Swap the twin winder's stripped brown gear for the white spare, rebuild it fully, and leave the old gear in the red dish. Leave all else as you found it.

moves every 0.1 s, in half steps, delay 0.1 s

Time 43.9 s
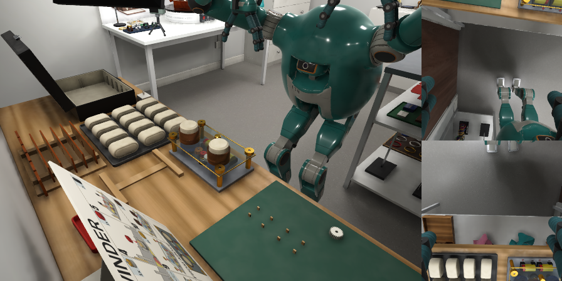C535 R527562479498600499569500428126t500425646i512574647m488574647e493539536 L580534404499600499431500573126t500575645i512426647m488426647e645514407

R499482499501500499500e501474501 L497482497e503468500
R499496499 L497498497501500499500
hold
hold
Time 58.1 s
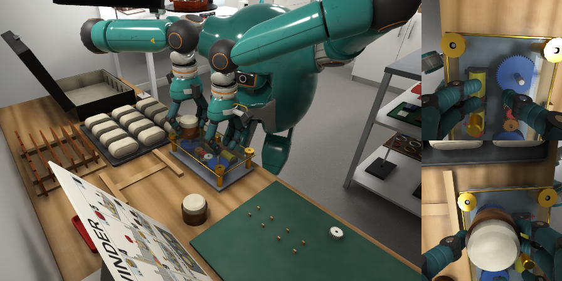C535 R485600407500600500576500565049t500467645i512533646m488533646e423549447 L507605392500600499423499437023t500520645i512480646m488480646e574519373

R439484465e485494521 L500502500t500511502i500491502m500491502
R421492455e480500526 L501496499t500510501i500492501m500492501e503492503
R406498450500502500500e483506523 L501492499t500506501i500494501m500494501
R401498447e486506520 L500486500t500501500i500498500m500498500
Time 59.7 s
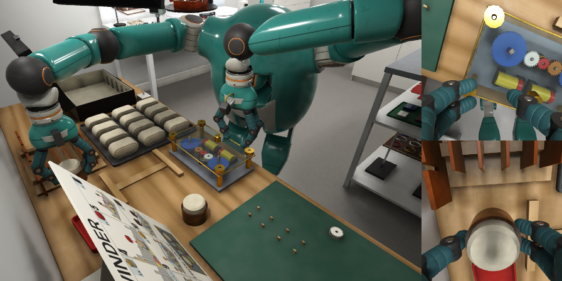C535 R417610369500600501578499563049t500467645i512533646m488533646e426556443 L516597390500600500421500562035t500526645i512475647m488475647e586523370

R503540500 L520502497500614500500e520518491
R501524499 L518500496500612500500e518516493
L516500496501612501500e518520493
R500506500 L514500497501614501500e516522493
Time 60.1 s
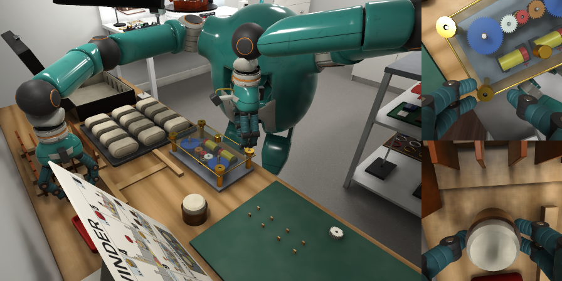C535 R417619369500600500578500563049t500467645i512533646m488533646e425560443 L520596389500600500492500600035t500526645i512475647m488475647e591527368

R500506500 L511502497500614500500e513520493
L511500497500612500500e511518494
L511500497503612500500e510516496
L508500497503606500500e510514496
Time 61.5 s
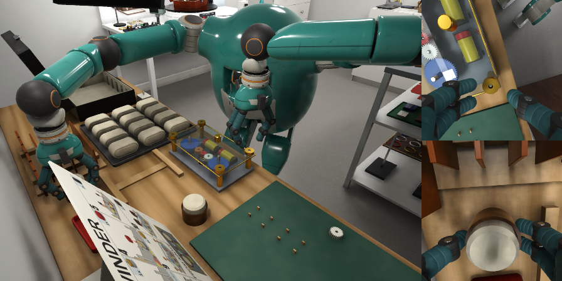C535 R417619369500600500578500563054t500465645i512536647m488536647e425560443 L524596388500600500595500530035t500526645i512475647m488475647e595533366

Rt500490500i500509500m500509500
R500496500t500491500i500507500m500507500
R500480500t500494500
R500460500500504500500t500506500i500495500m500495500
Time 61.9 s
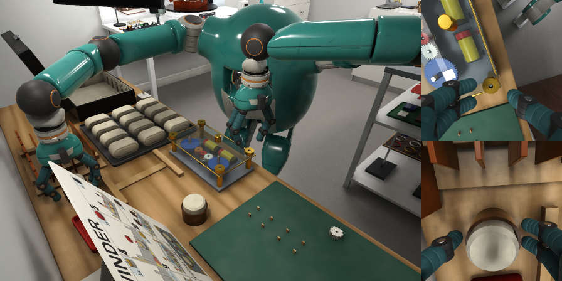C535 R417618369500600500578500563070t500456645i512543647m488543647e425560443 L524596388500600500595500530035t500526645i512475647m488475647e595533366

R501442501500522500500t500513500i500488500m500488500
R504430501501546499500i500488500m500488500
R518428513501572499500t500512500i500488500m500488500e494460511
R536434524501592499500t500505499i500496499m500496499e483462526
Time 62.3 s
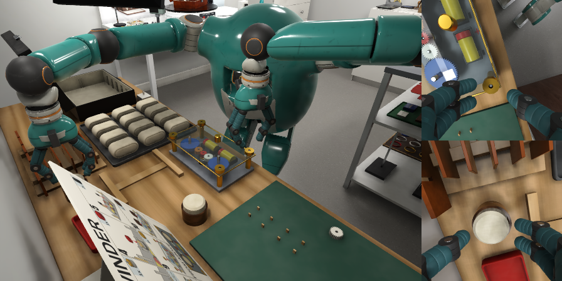C535 R418605369500600500590500543049t500467645i512533647m488533647e426555443 L524596388500600500595500530035t500526645i512475647m488475647e595533366

R547454535501598501500t500501500i500498500m500498500e476476533
R557478542503596500500t500504499i500496499m500496499e475488534
R563490545501596499500t500519495i500485497m500485497
R565496548501598499500t500501500i500499500m500499500
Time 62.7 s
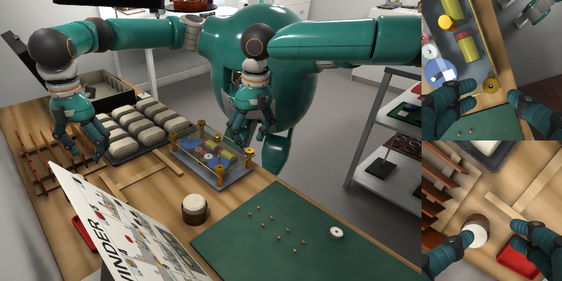C535 R429597377500600500597500474038t500472644i512528646m488528646e421549450 L524596388500600500595500530035t500526645i512475647m488475647e595533366

R567498549501598499500t500513497i500489498m500489498
R568502548501598499500t500492503i500504502m500504502
R567500546501598499500e492486517
R567500546501598499500e493468518
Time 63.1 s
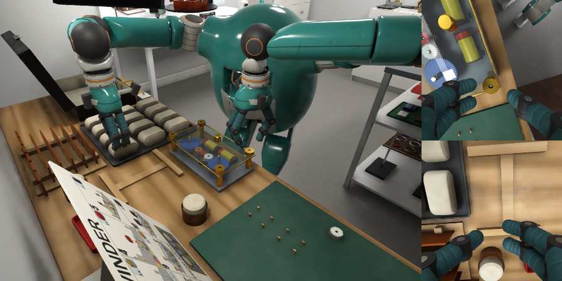C535 R443597387500600499556500417024t500480644i512521646m488521646e417549456 L524596388500600500595500530035t500526645i512475647m488475647e595533366

R568498548501598499500e499464516 Le500500500
R568502548501600499500i500501500e501476507
R568500548501602499500e500486506
R567498546501604499500e503482503 L499498499
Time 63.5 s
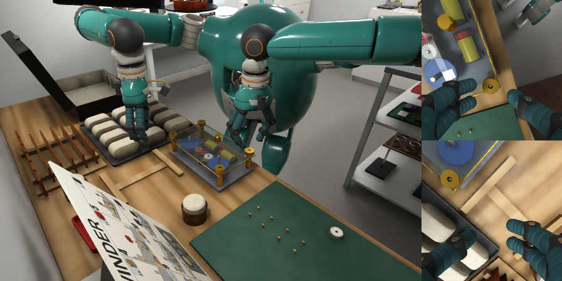C535 R458597398499600499486499401034t500474645i512525647m488525647e416543459 L524596388500600500595500530035t500526645i512475647m488475647e595533366

R563502545501606499500
R554504539501608499500
R543508528501610499500
R528510520501598499500
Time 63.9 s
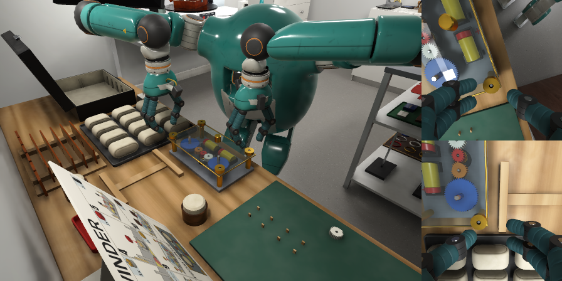C535 R471597407500600500420500440034t500474645i512525647m488525647e417539459 L524596388500600500595500530035t500526645i512475647m488475647e595533366

R513506510501558499500
R504502501
hold
hold
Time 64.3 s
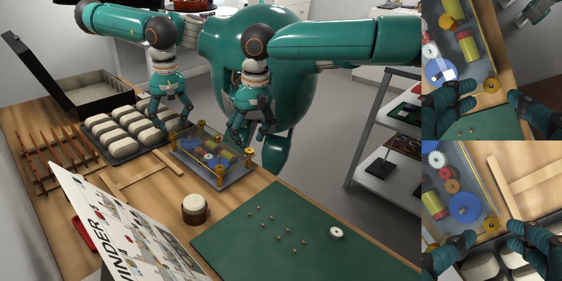C535 R474598409500600500404500471034t500474645i512525647m488525647e418539458 L524596388500600500595500530035t500526645i512475647m488475647e595533366

R499518501500534500500 L501516499500522500500
R500536503501570501500t500504500i500495500m500495500 L500534497500546500500t500496500i500505500m500505500
R499540501501584501500t500505500 L500538497500556500500t500495500i500506500e494518494
R501532499500578500500i500495500m500495500 L499530499501552501500t500495500m500505500
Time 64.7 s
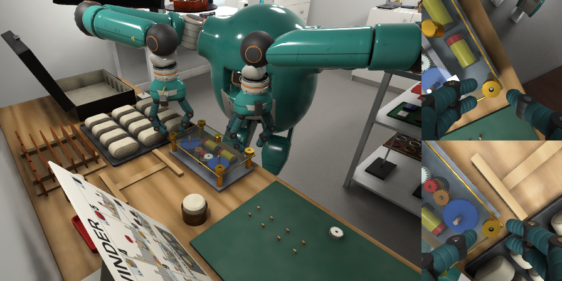C535 R474603409500600501400500504031t500475645i512523647m488523647e417540458 L524601388500600500600500509031t500525645i512477647m488477647e595536365

R500518500500550500500t500505500i500495500m500494500 L500516500501532501500t500495500i500506500m500506500
Rt500505500i500495500m500495500 Lt500495500i500506500m500506500
R500500500t500505500i500495500m500495500 Lt500499500i500506500m500506500
Rt500499500i500495500m500494500 Lt500501500i500506500m500506500
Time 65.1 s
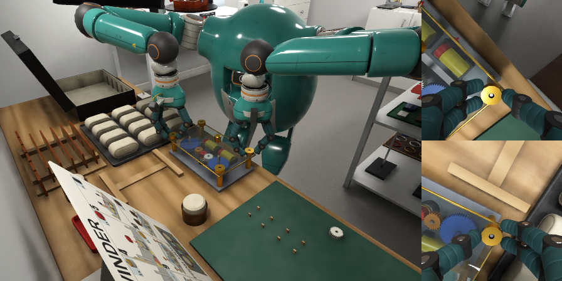C535 R474606409500600500406500533020t500480646i512517647m488517647e417541458 L524604388500600500599500490019t500520646i512483647m488483647e595538364

Ri500495500m500494500 Lt500499500i500501500m500501500
Ri500494500m500500499 Lt500490497i500506498m500506498
R500500500500492500500i500494500m500501499 L500500500499492499500t500481493i500511495m500511495
R501500499500452500500t500506498i500497498m500495498 L500500500499452499500t500476490i500516493m500516493
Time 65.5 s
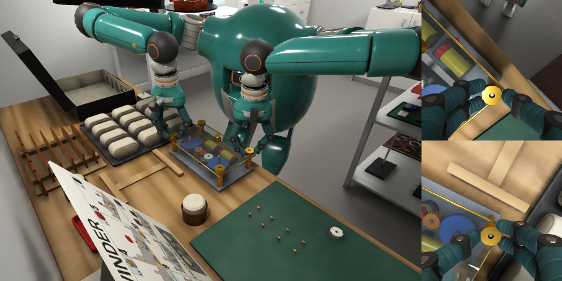C535 R473606409500600500405500532018t500479646i512513647m488515647e417541458 L524604388500600500600500491017t500519646i512486647m488485647e595538364

R501502499499408499500t500513496i500493496m500489497 L500498500499408499500t500478490
R501502499499384499500t500515495i500490495m500487496 L500498500500386500500t500478490m500517493e501488504
R500500500499380501500t500515494i500488495m500486495 L499498499499382499500
R500500500499382501500e499506499 L500498497499382499500e501484504
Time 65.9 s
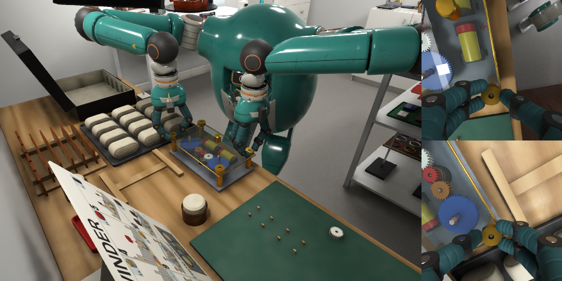C535 R474606409500600500406500466015t500481645i512512646m488513647e417543458 L524604388500600500584500554014t500517645i512487646m488485647e594536365

R500500500500382500500 L501500499499380499500
R499500501500380500500 L501498499499380499500e504484504
R499500501500380500500 L501498499499380499500
R499500501500380500500e499506501 L501498499499382499500e500484506
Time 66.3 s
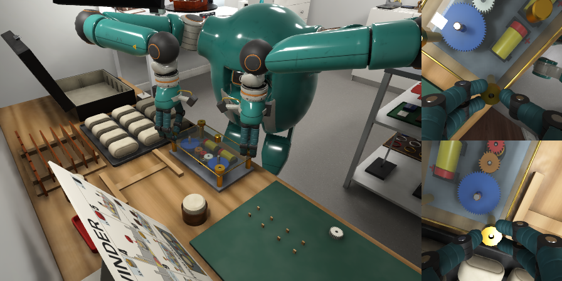C535 R474606409500600500466500406014t500481645i512512646m488513646e417545457 L524604388500600500512500599014t500517645i512487646m488485647e594533366

R500500500500380500500t500516494i500487495m500487495 L501498499499382499500
R499500501500382500500t500518492i500486494m500485494 L501498499499380499500e500484506
R499500501500382500500t500520491i500484493m500483493 L501500499499380499500
R499500501500380500500t500518493i500486494m500485494 L503498500499382499500e499482507
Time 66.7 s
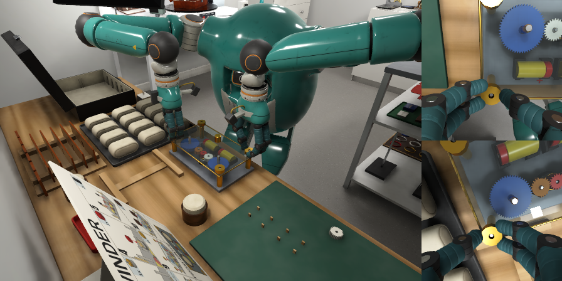C535 R474606409500600500550500414014t500482645i512512646m488513646e416547457 L524604388500600500431500573014t500517645i512488646m488485647e594531367

R500500500500380500500t500519492i500484493m500483493 L503498500499382499500
R500500500500382500500e500504500 L503500500499382499500e499484507
R499500499500382500500 L503498500499382499500
R497500500500380500500t500514495i500488495m500488496 L503498500500380497500e497480509
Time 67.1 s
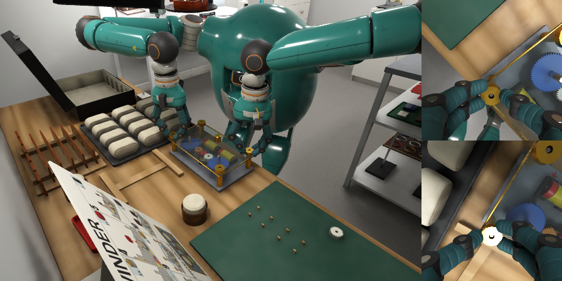C535 R474606409500600500599500484013t500482645i512512646m488513646e416549457 L524604387500600500400499495014t500517645i512488646m488485647e594527368

R500500500500380500500t500514494m500487495 L501498501500380497500
R500500500499380501500t500516493i500486494m500485494e501502499 L501498501499382499500
R500500500499380501500t500518492i500484493m500483493 L500498500499382499500
R500500500500380500500t500513495i500488495m500487495 L500498500499380499500
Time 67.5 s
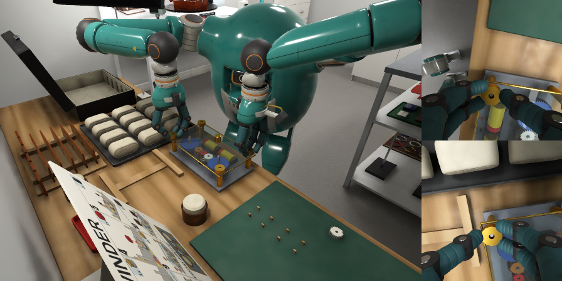C535 R474606409500600500575500566014t500482645i512513646m488513647e416551457 L524604388500600500440500420013t500517645i512488646m488485647e593523369

R499500499500382500500 L500498500499380499500m500519492
R499500499500382500500m500488495 L500498500500382500500e494480514
R500500500499380499500t500510496i500491496m500491496e499502501 L500498500500382500500t500485494i500510496m500514494
R500500500499380499500t500503499i500497499m500497499 L499498499499382499500t500495498i500504498m500505498
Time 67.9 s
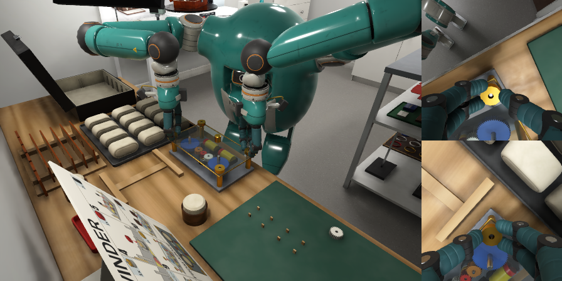C535 R474606409500600500497500600014t500482645i512512646m488513647e416553456 L524604388500600500523500403013t500517645i512488646m488485647e592519371

R499500499500388500500t500499500i500501500m500501500 L499498499499388499500t500501500i500499500m500499500
R500500500500428500500t500498500i500502500m500502500 L500498497500428500500t500502500i500498500m500498500
Rt500497500i500503500m500503500 L500500497500472500500t500503500i500497500m500497500
Rt500496500i500504500m500504500 Lt500504500i500497500m500496500
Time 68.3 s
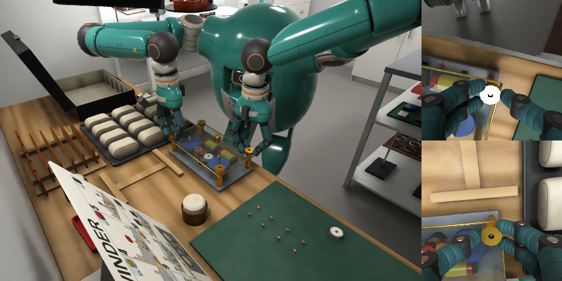C535 R474606409500600500438500578018t500479645i512514647m488515647e416554456 L524604388500600500577500436018t500519645i512484647m488483647e591516373

R499500499500508500500t500496500i500508500m500508500 L499500499500510500500t500504500i500493499m500495499
R500496500500550500500t500498500i500506500m500506500 L500496500500552500500i500493499
R500492500500594500500t500501500e500484503 L500492500501594501500m500498499
R500494500500614500500m500501500 L501496501501614501500i500499500
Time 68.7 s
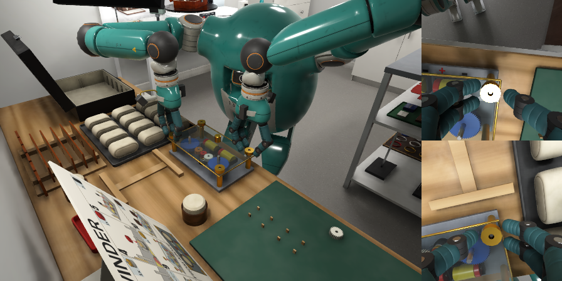C535 R474606409500600500458500591029t500475645i512521647m488522647e416554456 L524603387500600500559500419027t500523645i512478646m488478646e592517373

R500498500501618501500 L500500500500618500500e504514493
R500500500501620501500 L500502500500620500500
R500500500500620500500 L499498501501620501500
R500500500500620500500e500488503 L501500501501620501500e503520491
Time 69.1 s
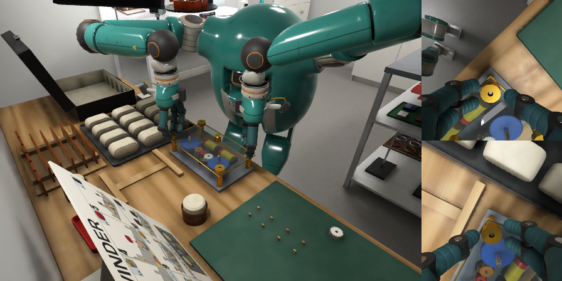C535 R474605409500600500543500590028t500477645i512522647m488522647e416552456 L524603387500600500476500403028t500523645i512478646m488478646e593520371

R500500500500620500500 L500500500500620500500
R500500500500620500500 L500500500500620500500e501514493
R500500500500620500500 L500500500501620501500
R500500500501620499500 L500500500501620501500e503514494
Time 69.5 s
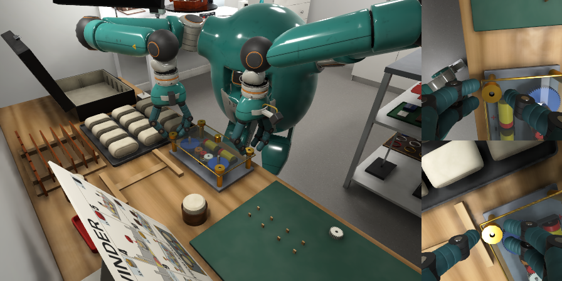C535 R474605409500600500597500524028t500477645i512522647m488522647e416550457 L524603388500600500410500457028t500523645i512478646m488478646e594524369

R500500500501620499500 L500502500501620501500
R500500500501620501500e501484499 L499500501501620501500
R500500500501620501500 L499500501501620501500e500516494
R500498500500618500500 L500500500500620500500
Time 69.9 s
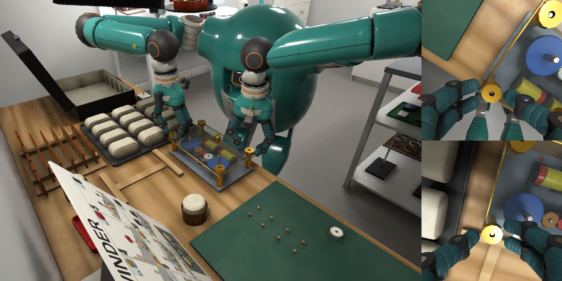C535 R474605409500600500580500440028t500477645i512522647m488522647e416547457 L524603388500600500410500543028t500523645i512478646m488478646e594529367

R500498500500620500500 L500498500501620501500e501508496
R500504500500620500500 L501504501501620501500
R501500499500620500500 L500500500501620501500
R500500500500620500500 L500500500501620501500e497512497
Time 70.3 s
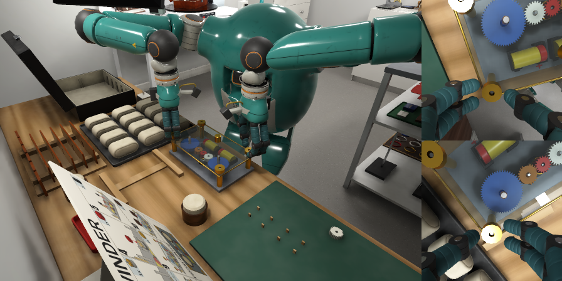C535 R474605409500600500504500400028t500477645i512522647m488522647e417545457 L524603388500600500476500597028t500523645i512478646m488478646e595531366

R500500500500620500500 L500500500501620501500
R499502501500620500500 L500502500501620501500
R500502500500620500500t500504500i500496500m500495500e501488501 L500504500501620501500t500497500i500503500m500503500e499514496
R500504500500618500500i500495500m500494500 L500504500501620501500t500496500i500504500m500504500
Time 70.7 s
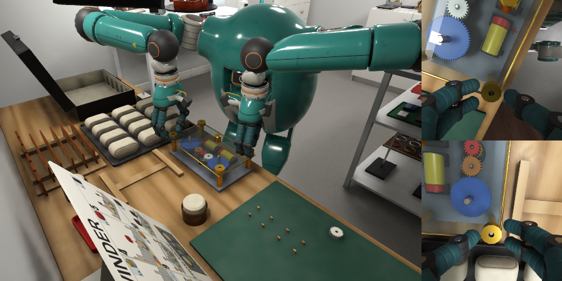C535 R473606409500600500425500434027t500477645i512522647m488522647e417544458 L524603388500600500560500580028t500523645i512478646m488478646e595535365

R500504500500610500500t500504500i500495500 L499504501501612501500t500496500
R500504500501572499500t500499500i500495500m500494500 L499504501500572500500t500496500i500504500m500504500
Rt500499500i500495500m500494500 Lt500501500i500504500m500504500
R499500499500504500500i500495500m500494500 L499500499500504500500t500501500
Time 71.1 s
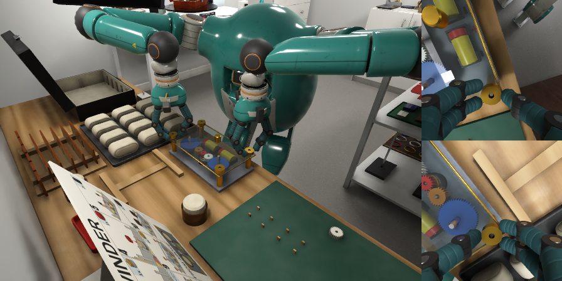C535 R474606409500600500400500492019t500479646i512516647m488515647e417542458 L524604388500600500596500528020t500519645i512483646m488482646e594538364

Ri500497500m500499500 Li500504500m500504500
Rt500509497i500495498m500494497 L501500499i500504500m500504500
R503500500500492500500t500517493i500490495m500488494 L501500499500492500500m500504500e500492503
R503500500500450500500t500523490i500485492m500483492e501500499 L500500500500450500500t500499500i500499500m500499500e503488503
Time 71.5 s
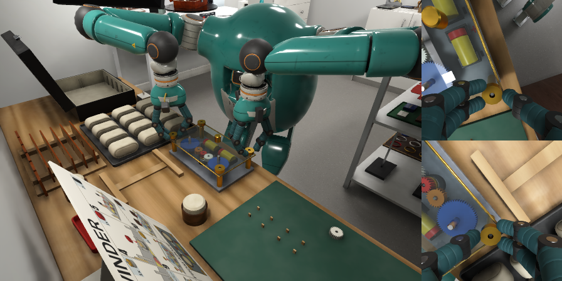C535 R473606409500600500400500492017t500479645i512514647m488513647e417542458 L524604388500600500596500528018t500521645i512486646m488486646e594538364

R500500500500406500500t500521491i500485493m500484493 L501500501499406499500t500491497i500505498m500505498
R500498500500386500500i500484494 L503500500499384499500t500483493i500511495m500511495
R500498500499382499500t500519492e497508500 L501500499499380499500t500479491i500516493m500517493e500482506
R500498500499380499500 L501500499499380499500t500481492
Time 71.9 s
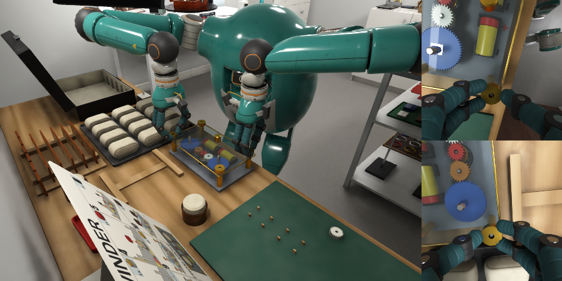C535 R474606409500600500427500431013t500482644i512513646m488512646e417544457 L524604388500600500557500582014t500518644i512487646m488486646e594536365

R500498500500380500500 L500500500499380499500
R500500500500380500500e500506497 L501500499499380499500t500484494i500513495m500513495e501486504
R500500500500380500500 L501500499499380499500t500488495i500510496m500510496
R500498500500380500500 L500500500499380499500t500487495i500511496m500511496
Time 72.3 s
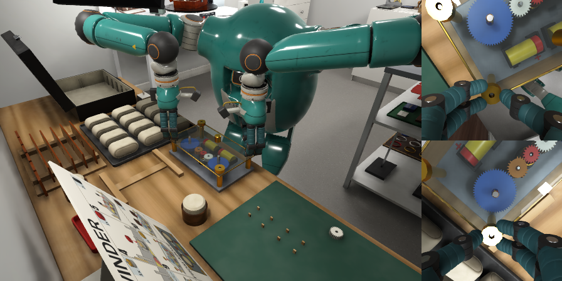C535 R474606409500600500507500400013t500482644i512513646m488512646e417545457 L524603388500600500473500596014t500518645i512487646m488487646e594533366

R500500500500380500500 L500500500499380499500t500484493i500513495m500513495e500482506
R500500500500380500500 L501500499499380499500t500485494i500511495m500512495
R500500500500380500500e499506499 L500500500499380499500t500487495i500510496m500510496
R500500500500380500500t500518492i500483492 L500500500499380499500e496482507
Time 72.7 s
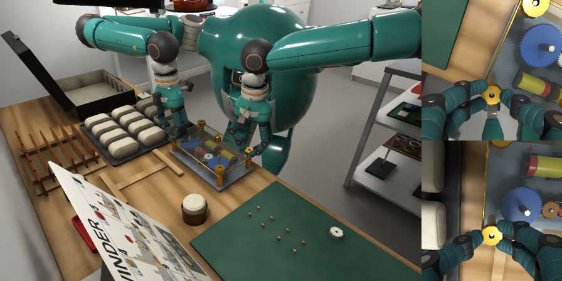C535 R474606409500600500582500442013t500482644i512514646m488512646e416548457 L524603388500600500409500540014t500518645i512487646m488487646e594529367

R499498501500380500500 L500500500499378499500
R499500501500380500500 L500500500499380499500t500485494i500511496m500512495
R499500501500380500500 L501502499499380499500t500487495i500510496e496484507
R499500501500380500500 L500500500499380499500t500485494i500511496m500513495
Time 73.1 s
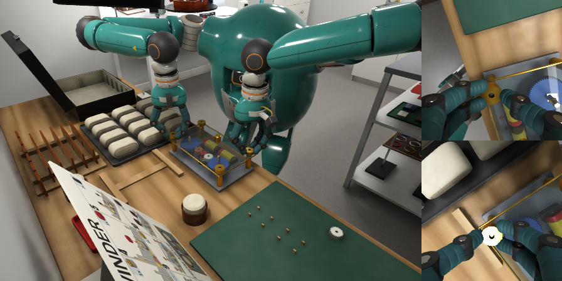C535 R474606409500600500596500527013t500482644i512513646m488512646e416549457 L524603388500600500411500455013t500518645i512488646m488487646e594526368

R499500501500380500500e500504500 L500500500500380497500t500483493i500512495m500514494
R499500501500380500500 L501500499500380497500t500481492i500514494m500516493
R499500501499380499500 L501500499499380499500t500487495i500510496m500512495
R499500501499380499500 L501502499499380499500e497480511
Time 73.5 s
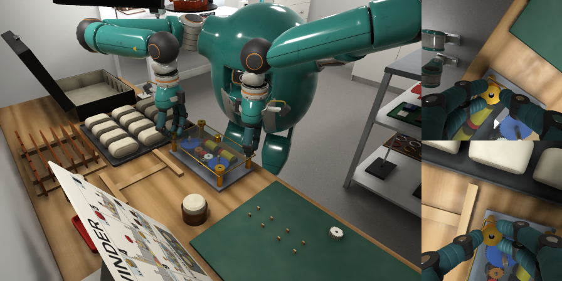C535 R474606409500600500540500592013t500482644i512513646m488512646e416551456 L524603388500600500479500402013t500517645i512488646m488487646e593522370

R497500500500380500500t500514494i500488495m500489495e500502500 L501502499499380499500t500490496i500508497m500510496
R497500500499380501500t500505499i500496499m500496499 L500500497499378499500t500496499i500503499m500504499
R499500499499388501500t500499500i500501500m500501500 L500502497499388499500t500501500i500499500m500499500
R499500499500430500500t500498500i500502500m500502500 L500502497500428500500t500502500i500498500m500498500
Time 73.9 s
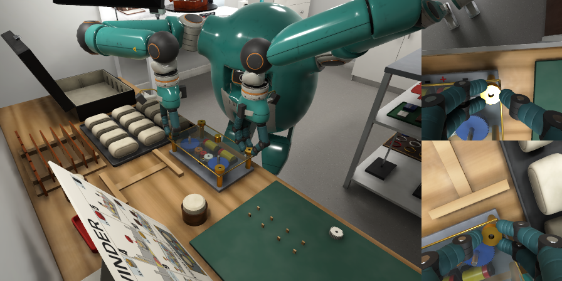C535 R474606409500600500455500589014t500481645i512513646m488512646e416552456 L524603388500600500562500421014t500517645i512486646m488485647e592517372

R499500499500472500500t500497500i500503500m500504500 L500500497500472500500t500503500i500498500m500498500
Rt500497500i500504500m500504500 Lt500504500i500497500m500497500
R500500500500510500500i500503500 L499500499500510500500t500503500i500497500
R500496500500552500500t500500499 L499498499500550500500t500500499m500498500
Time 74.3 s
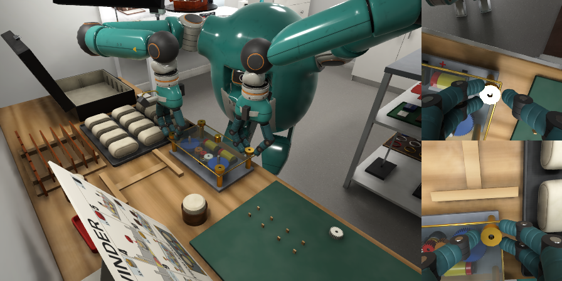C535 R474606409500600500437500578022t500478645i512517646m488516646e416554456 L524603388500600500577500436021t500521645i512483646m488482647e591516373

R500492500500594500500t500501500i500504500m500505500e501484501 L500494500501594501500t500499500
R500494500500614500500 L500494500501616501500
R500498500500618500500t500500501 L499498501501620501500t500501501i500497500m500497500
R500500500501620499500t500499501 L499500501501620501500e503518494
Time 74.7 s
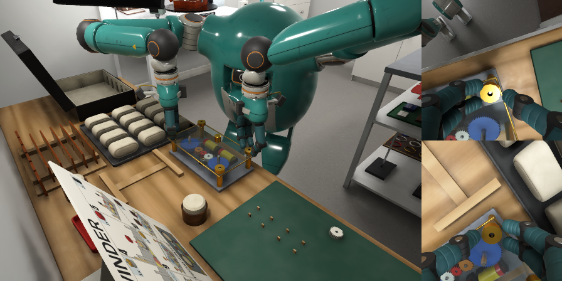C535 R474605409500600500500500600025t500478645i512521646m488520646e416551457 L524602388500600500520500402022t500521645i512482646m488481647e593519371

R500500500501620499500e501486501 L500500500501620501500
R500500500501620501500 L501500501501620501500t500501500
R501498499501620501500 L499498501500620503500i500499501
R500504500500620500500 L500502500501620501500t500501500
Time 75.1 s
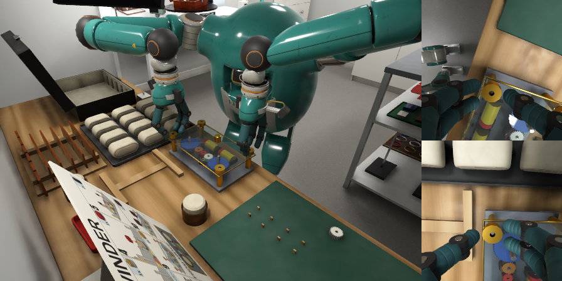C535 R474605409500600500578500563027t500477646i512521646m488522647e416549457 L524602388500600500437500423026t500522645i512479646m488478647e593522370

R500500500500620500500 L500500500501620501500e504516496
R500500500500620500500e501484501 L500500500501620501500
R500498500500620500500 L500500500501620501500
R500496500500620500500 L500498500500620503500
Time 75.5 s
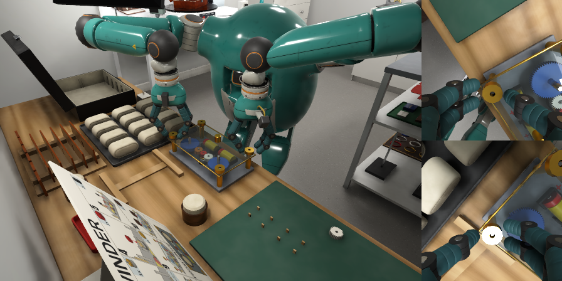C535 R474605409500600500598500480027t500477646i512521646m488522647e416548457 L524602388500600500400500500027t500523645i512478647m488478647e594527368

R500502500501620499500 L500502500501620501500e500518494
R500500500500620500500 L500500500500620500500
R500500500501618501500e501486501 L499500501501620501500e499512496
R500500500500620500500 L499500501501622501500
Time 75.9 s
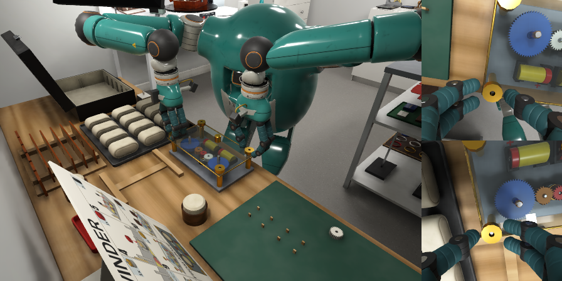C535 R474605409500600500546500411027t500477646i512521646m488522647e416546457 L524602388500600500437500577027t500523645i512478647m488478647e594530367

R500500500500620500500 L500500500501620501500
R500500500500620500500 L500502500501620501500e501514496
R500500500500620500500 L500500500501620501500
R500502500500620500500e500490503 L500502500501620501500
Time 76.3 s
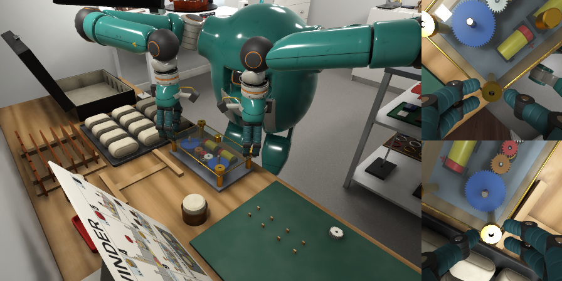C535 R474605409500600500461500408027t500477646i512521646m488522647e417544457 L524602388500600500520500598027t500523645i512478647m488478647e595533366

R500504500501620499500t500505500i500496500m500496500 L500504500501620501500t500496500i500505500m500505500
R500504500500618500500t500506500i500495500m500495500e501488501 L500506500501620501500i500506500e500510497
R500506500500610500500 L499504501501612501500t500496501i500506500m500506500
R500502500500570500500t500500499i500495500m500495500 L499502501501570501500t500496500i500506499m500506499
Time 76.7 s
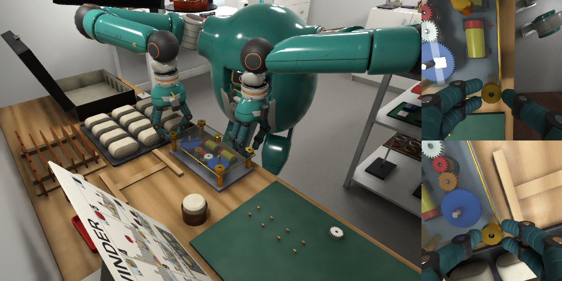C535 R474606409500600500404500471021t500480646i512518646m488518647e417542458 L524603388500600500588500547021t500520645i512482647m488482647e595537365

R499502499500528500500t500500499i500495500m500495500 L500502500500526500500t500501500i500506500m500506500
R499500499i500495500m500495500 Li500506500m500501500
Ri500495500m500499500 Lt500491497i500506498m500505498
R500500500500490500500i500499500m500499500 L501502499500492500500t500481493i500510495m500510495
